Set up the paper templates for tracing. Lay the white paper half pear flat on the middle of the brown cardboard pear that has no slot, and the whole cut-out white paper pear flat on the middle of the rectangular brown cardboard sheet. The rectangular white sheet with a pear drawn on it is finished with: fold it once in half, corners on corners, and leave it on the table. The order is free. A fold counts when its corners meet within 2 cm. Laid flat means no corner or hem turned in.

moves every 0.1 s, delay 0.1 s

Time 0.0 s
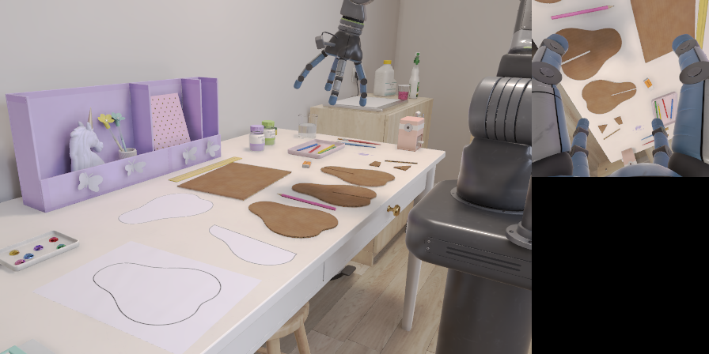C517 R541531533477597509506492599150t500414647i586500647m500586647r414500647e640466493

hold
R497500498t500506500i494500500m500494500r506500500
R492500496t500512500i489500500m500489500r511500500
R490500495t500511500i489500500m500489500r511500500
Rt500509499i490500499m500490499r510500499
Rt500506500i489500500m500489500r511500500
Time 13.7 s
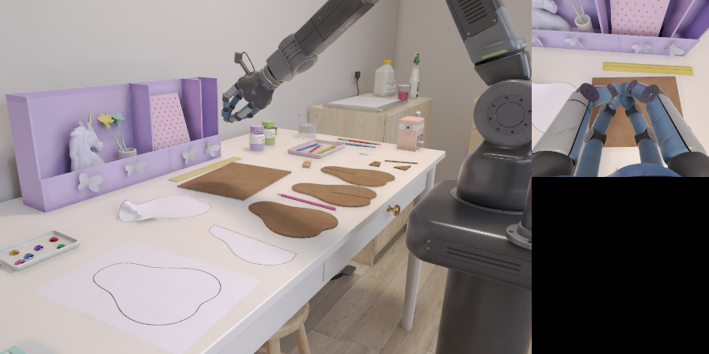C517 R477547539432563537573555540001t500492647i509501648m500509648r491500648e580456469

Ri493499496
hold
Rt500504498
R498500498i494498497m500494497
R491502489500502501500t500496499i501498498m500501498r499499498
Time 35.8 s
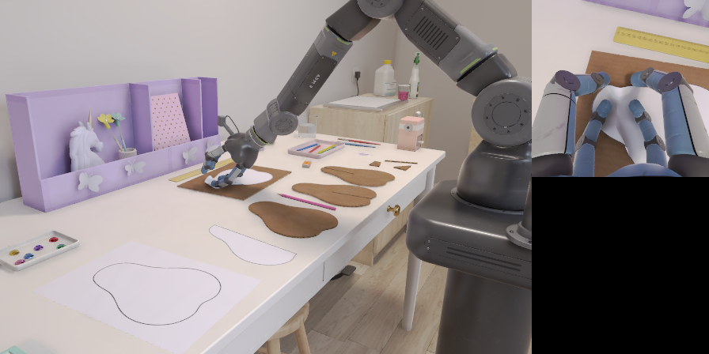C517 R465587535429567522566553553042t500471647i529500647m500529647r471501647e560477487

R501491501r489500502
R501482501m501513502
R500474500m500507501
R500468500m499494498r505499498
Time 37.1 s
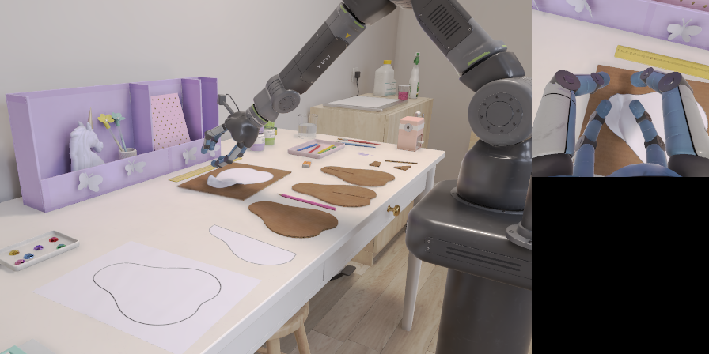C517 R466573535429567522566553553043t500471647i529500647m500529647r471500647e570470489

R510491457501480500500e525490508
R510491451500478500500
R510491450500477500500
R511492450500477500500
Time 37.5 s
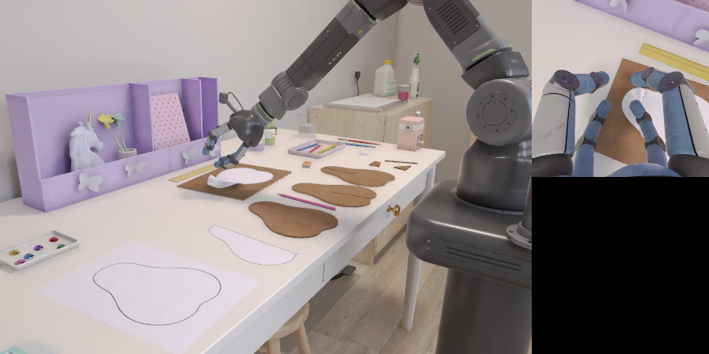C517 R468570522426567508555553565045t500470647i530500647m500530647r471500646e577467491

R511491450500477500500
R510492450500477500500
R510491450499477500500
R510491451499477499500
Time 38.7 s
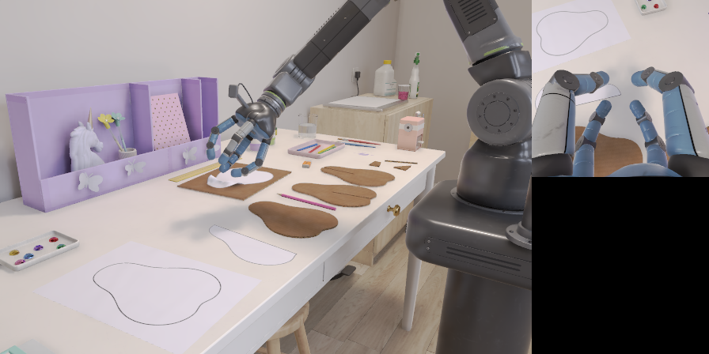C517 R480560467445567450487552584045t500470647i530500647m500530647r471500646e581459478

R506493468500485500500
R503497483
hold
R500500499
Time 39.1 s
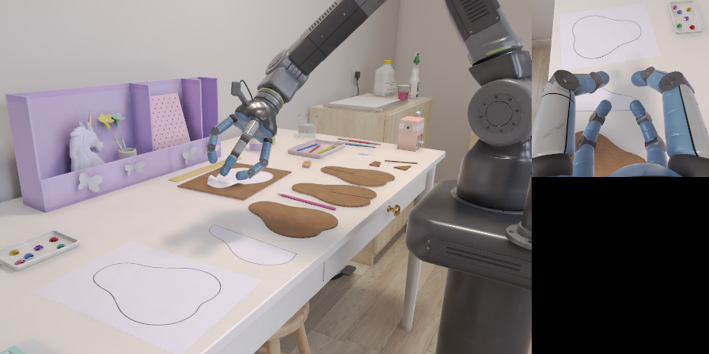C517 R482558456453567442474552581045t500470647i530500647m500530647r471500646e580458477

hold
R499503500
R496519498501499499500
R493538496
R491552494502499498500
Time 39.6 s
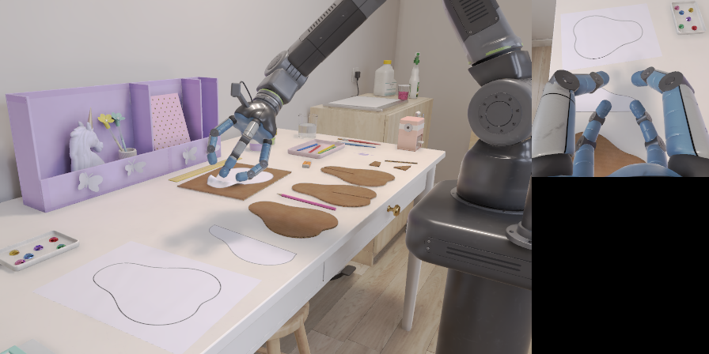C517 R482560456454567442474552581045t500470647i530500647m500530647r471500646e579459478

R491555494
R493550495502500499500
R495542497
R497530498
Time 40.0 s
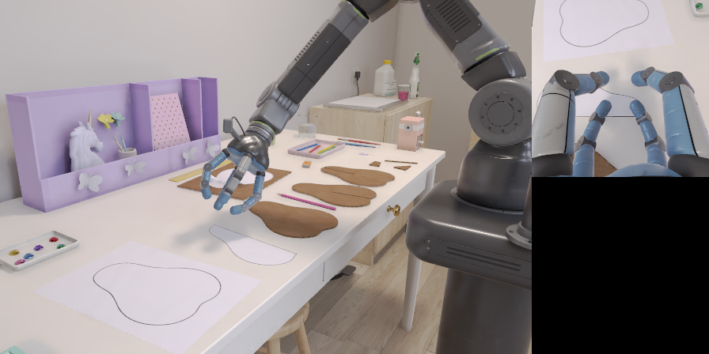C517 R479578454456569442474551582045t500470647i530500647m500530647r471500646e569468485

R498521500
R500513500
R500509500
R500507500
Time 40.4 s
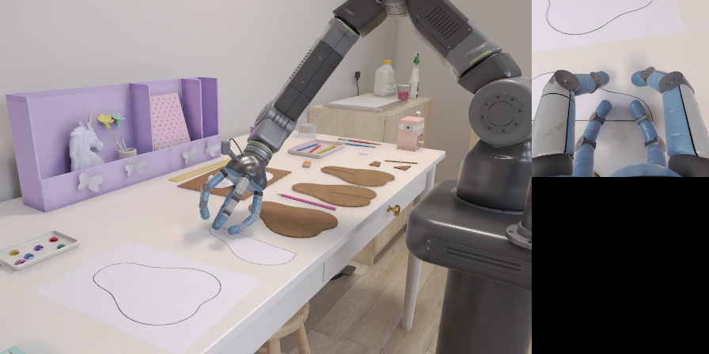C517 R478587454456569443474551582045t500470647i530500647m500530647r471500646e565474489

R500506500
R500505500
R500504500500500499500r499501501
Rr498501501
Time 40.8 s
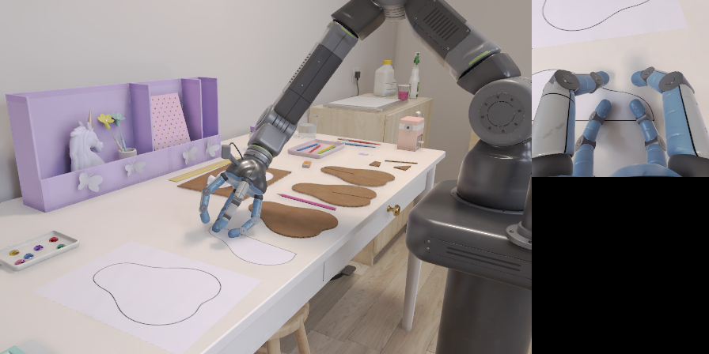C517 R478589454456569443474551582043t500470647i530500647m501528646r472499646e564475489

R500502499r497502502
Rm497504502r496503502
Rt500503500i497500500m498500502r500502502
R501503500t500506500i494500500m498497501r503502501
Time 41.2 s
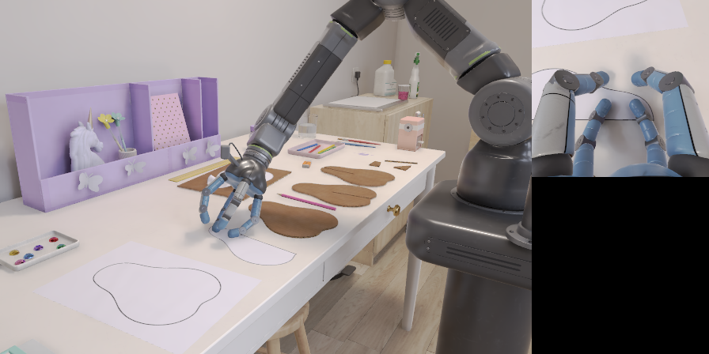C517 R478589454456570443474551582042t500470647i530500647m501528646r472498646e564475489

R501504500m499496501r504502501
R502505501t500506500i494500500m498495500r505502500
Rt500506500i494500500m498495500r505502500
R502504501t500506500i494500500m498495500r505502500
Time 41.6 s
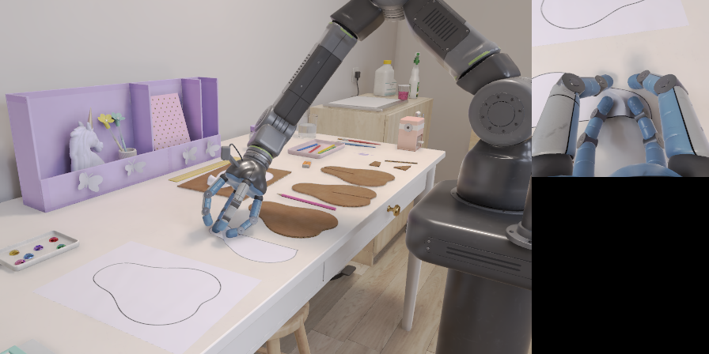C517 R478589454456570443474551582029t500477647i523500647m503522646r478498646e564475489

R502504501t500506499i494500499m497496500r504502500
R502504501t500506499i494500499m497495500r505503500
R502504501t500505500i495500500m497495500r505503500
Rt500504500i495500500m496495500r505504500
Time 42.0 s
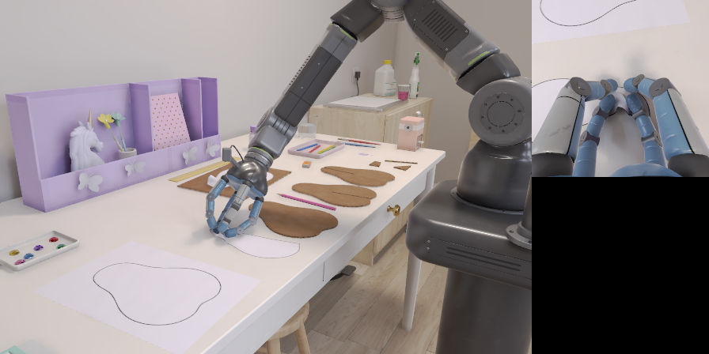C517 R479590455456570443474551582016t500485646i516500646m504517646r483496646e564476490

R502503501t500504500i495500500m496495500r505504500
Rt500504500i495500500m496495500r505504500
R502501501t500504500i495500500m496495500r505503500
R502500501t500505500i495500500m496494500r506504500
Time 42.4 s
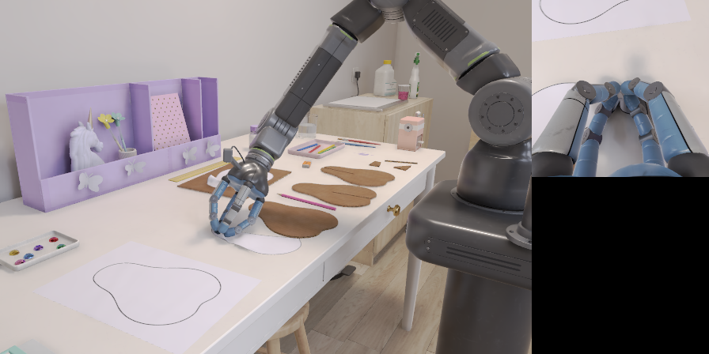C517 R479591455456570443474551582008t500489647i511500647m504513647r488496647e564476490

R502500502t500505499i494500499m496494499r507504499
R501499502t500506499i493500499m497493499r508503499
R501499502t500507499i492500499m498492498r509503498
Rt500508499i490500501m498491498r511503500
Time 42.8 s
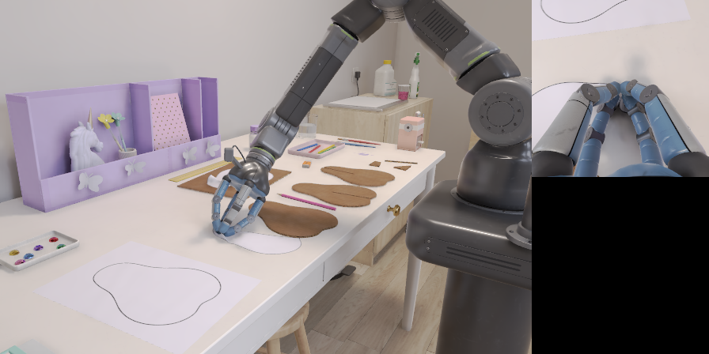C517 R479590455456570443474551582004t500491648i509500649m502511649r489497649e565476491

Rt500509498m498489500r511503499
Rt500507496i489500497m498488499r512503497
Rt500516491i477500489m498480488r524503489
Rt500527483i462501476m498467474r540503476
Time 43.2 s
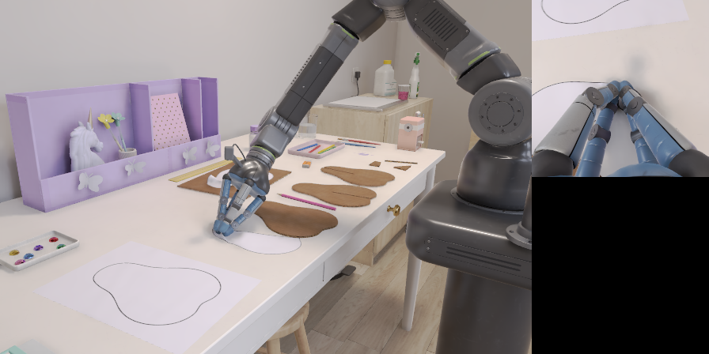C517 R479590456456570443474551582002t500491650i507499652m501509652r491497652e565475490

Rt500536474i449501460m499456458r553503460
Rt500537472i449500457m499453456r554502456
Rt500536473m499453457
R500496500i451499458
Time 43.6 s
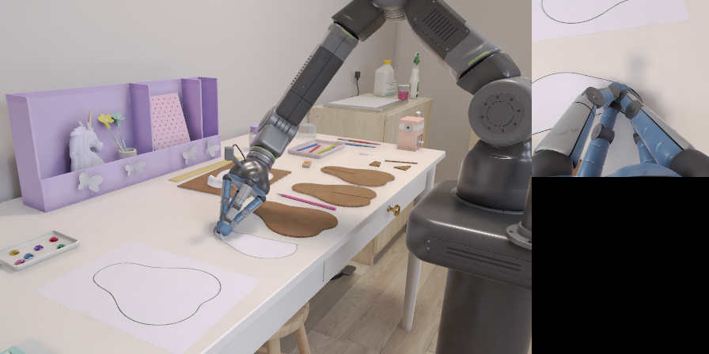C517 R480590456456570443474551582002t500493649i503501651m501510651r493499652e565475490

R500486500
R500473500
R500462500500500501500
R500452500499500501500
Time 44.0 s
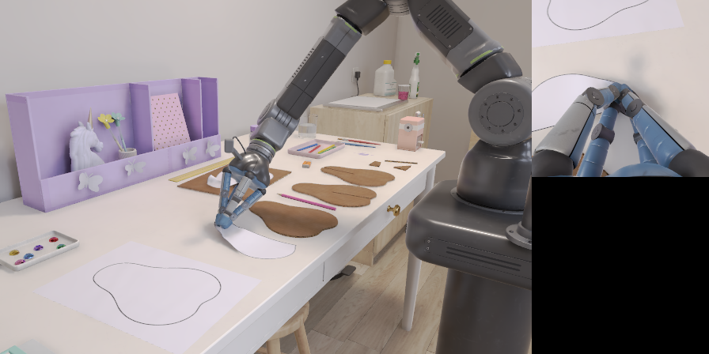C517 R480584456456570443474551582001t500493649i504502651m500511651r493499652e566473488

R500446500
R500441500499500501500
R501440500
R503442502499500501500
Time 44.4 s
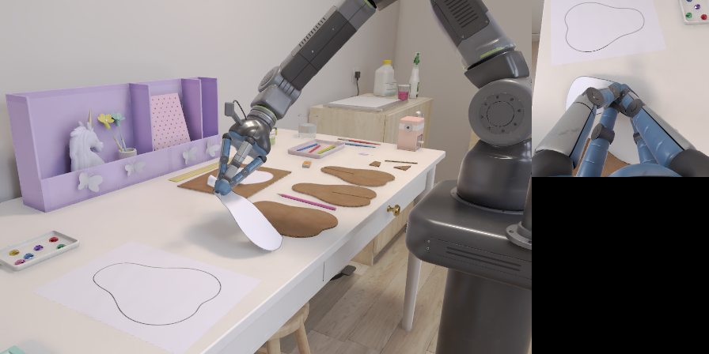C517 R479565456455569443474551582001t500493649i504502651m500511651r493499652e574463481

R507448506
R514458512499502501500
R523470518499507501500
R532482525498512501500
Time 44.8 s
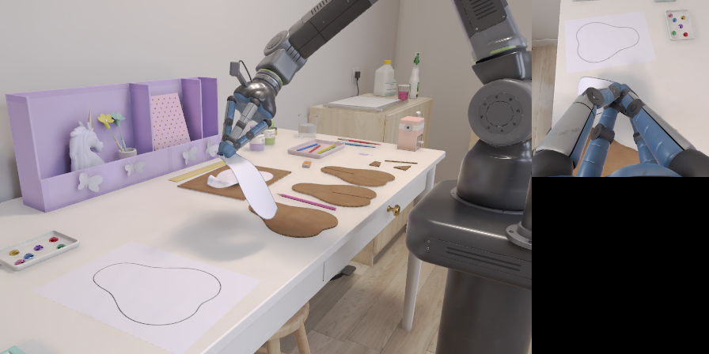C517 R483548458454568443474551582001t500493649i504502651m500511651r493499652e584456473

R539493532499514501500
R544500537499515501500
R546504539499515500500
R547504539499515500500
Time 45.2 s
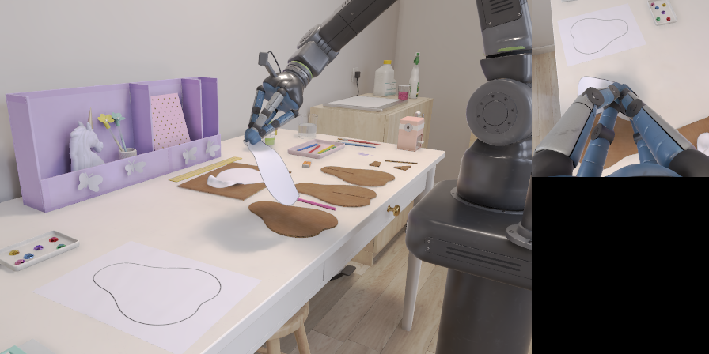C517 R496545470444566451488552584001t500493649i504502651m500510650r493499652e595451466

R547505539499515500500
R541504533499513501500
R525503520
R511501508500503500500
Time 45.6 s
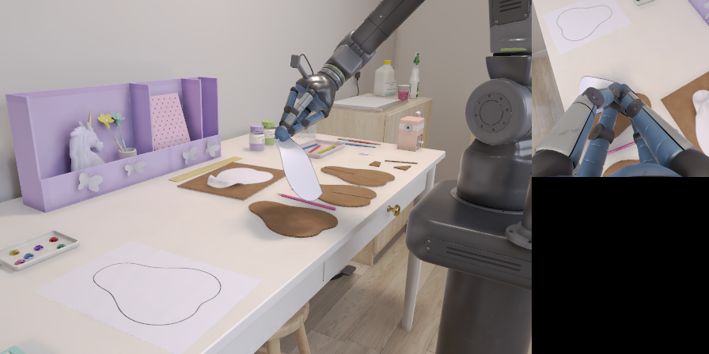C517 R511547483435565460502553585001t500493649i504502651m500510650r493499652e603448459

hold
hold
hold
hold
hold
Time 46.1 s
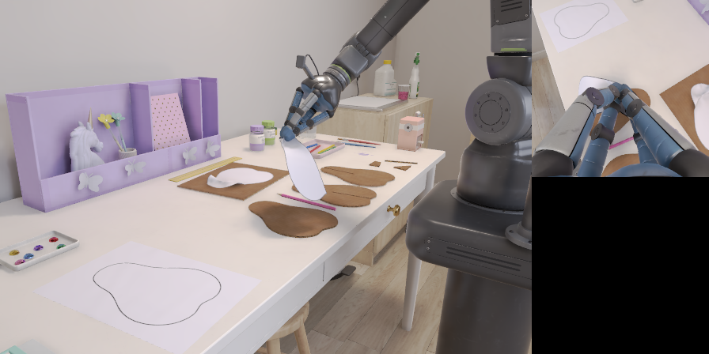C517 R512547484435566461503553585001t500493649i504502651m500510650r493499652e604448458

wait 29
R496518504500500499500
R492536508
R487548514501500498500
R485548516
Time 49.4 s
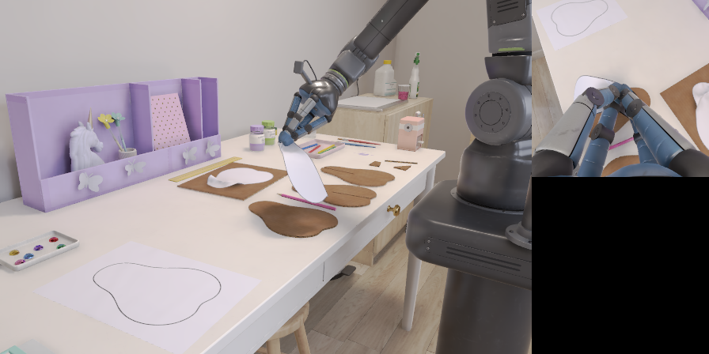C517 R511552485436566461503553585001t500493649i504502651m500510650r493499652e601449463

R486550516502501498500
R489553514502501498500
R493555511
R495553509501500498500
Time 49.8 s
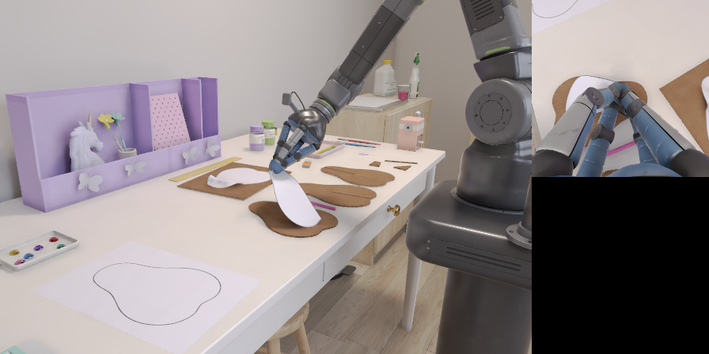C517 R506569490437568462505552585001t500493649i504502651m500510650r493499652e591456479

R498543505501500498500
R499532503
R500520501
R500513501
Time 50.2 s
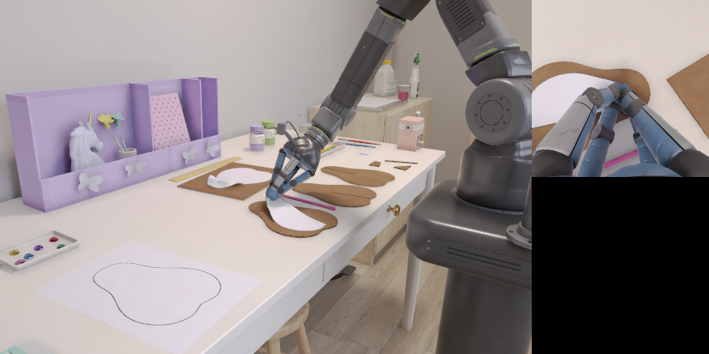C517 R505585492439569463505551586001t500493649i504502651m500510650r493499652e584464491

R500507500
hold
hold
hold
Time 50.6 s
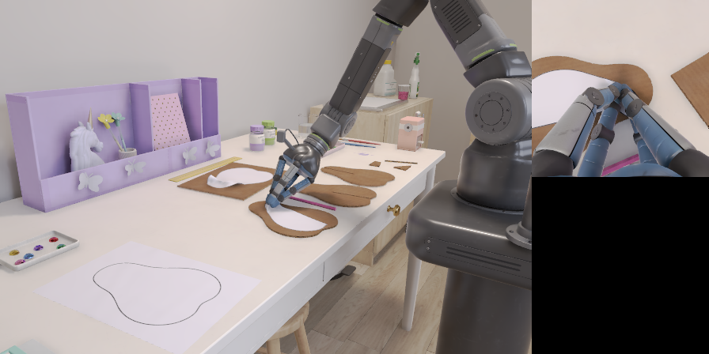C517 R505589493439570463506551586001t500493649i504502651m500510650r493499652e583466493

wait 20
Rt500533475i452498461m500454460r551501460
R499500500t500530477i456498465m500458466r548501463
R498500500t500512489i478498483m500479483r525501482
R497500499t500493496i508498496m500503495r497501494
R496500499t500486500i511499495m499510497r489501495
R496500499t500489500i519499497m499511498r482501496
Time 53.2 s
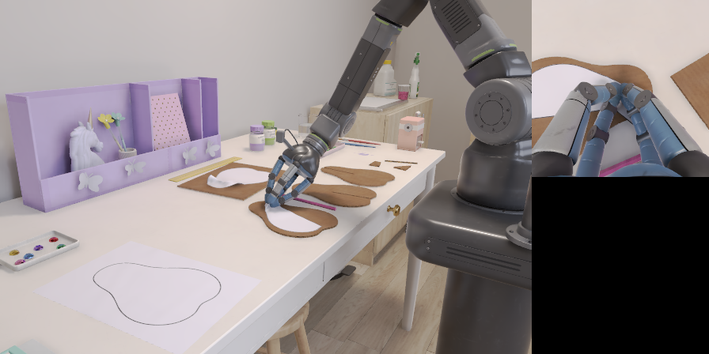C517 R504589493439570463506551586007t500489646i507500648m500512647r492499649e583466493

R496500499i513500500m500508500r487500499
R497500499r494500500
R497500499
R497500499m500503502
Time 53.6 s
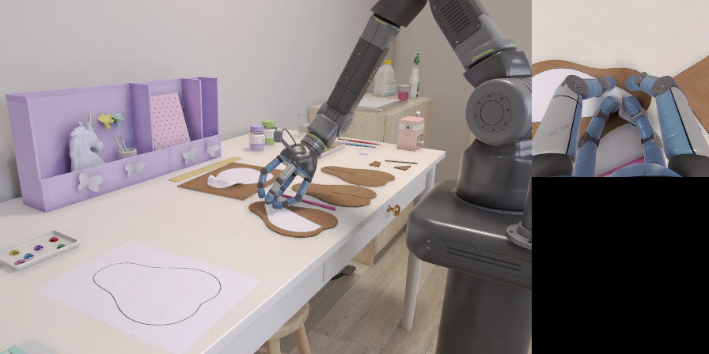C517 R503589492439570463506551586023t500480647i521500647m500519645r480500646e582466493

R497500499m500503502r498500501
Rm500503502
hold
R499501500m499503501r498501501
hold
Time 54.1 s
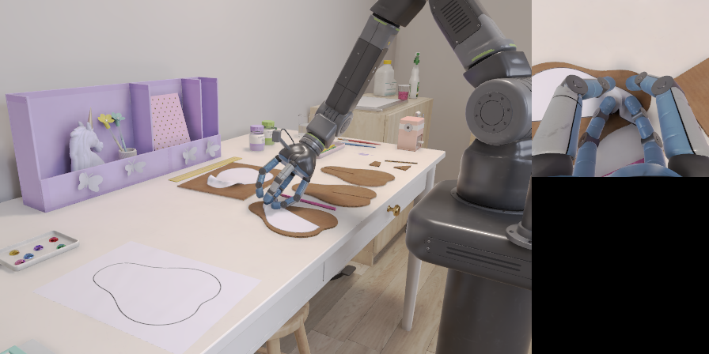C517 R502588492439570463506551586024t500480647i521500647m500520646r480500646e582466493

Rm499504501
hold
R500501500500497500500
R500501499500493500500r498501502
R500501499500491500500
R500501499500490500500m499504502
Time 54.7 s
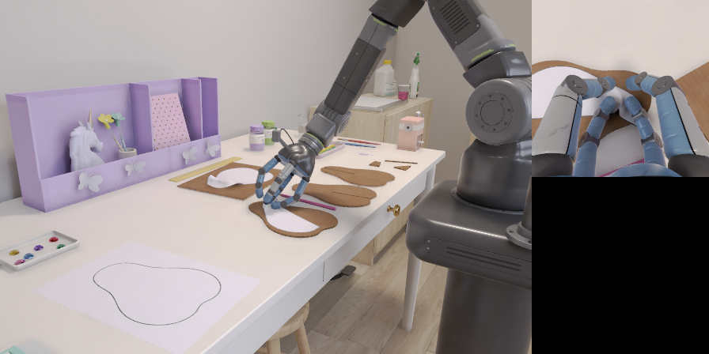C517 R502588492440570460502550586025t500480647i521500647m500520646r480500647e582466493

R501502499500490500500
R501502499500490500500
R501502499499493500500
hold
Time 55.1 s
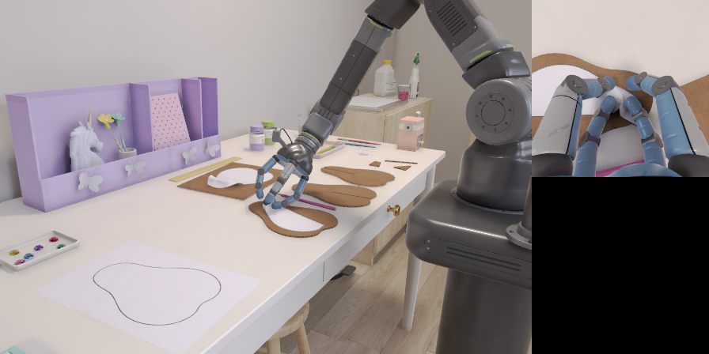C517 R503588491445570454492550586025t500480647i521500647m501521647r481500647e580468494

Rr496501501
hold
Rm498503502
R500500499r496501501
R500494499r496501500
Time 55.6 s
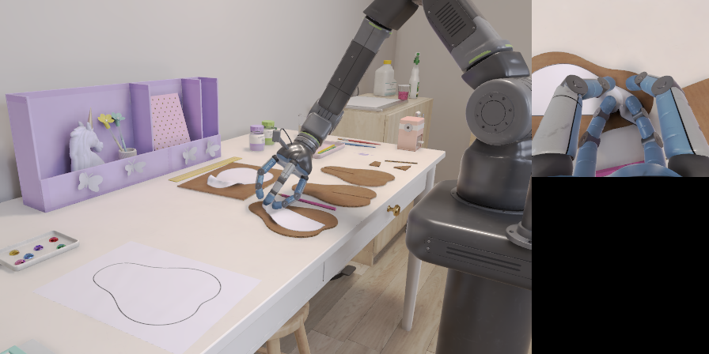C517 R503588491446570453490551586025t500480647i521500647m501520647r480500647e579468494

R500487499r496501500
R500479500m498502500r498500500
R500473500m500498499r501499500
R500468500r503499500
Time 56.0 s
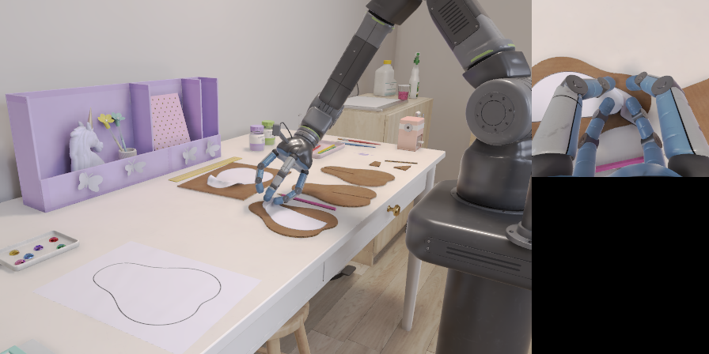C517 R503584491446570452490551586027t500480647i521500647m499523648r477501647e581466492

R500467500m501498499
R500476500
R500487500
hold
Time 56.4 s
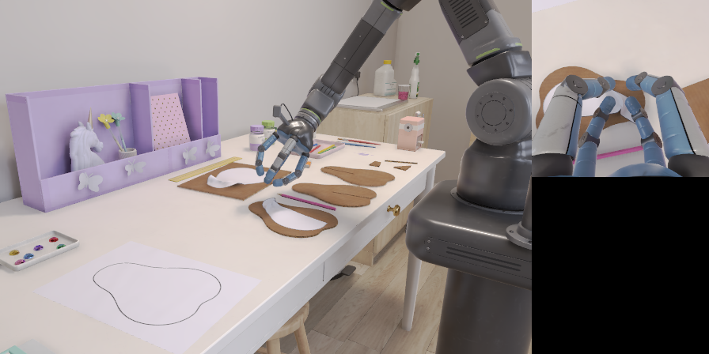C517 R503573491446570452490551585025t500480647i521500647m500521647r480500647e585461485

hold
hold
R489496482500498501500t500497500i502500500m500502500r498500500
R479492464499496501500t500492500i508500500m500508500r492500500
R470489449499494501500t500487500i513500500m500513500r487500500
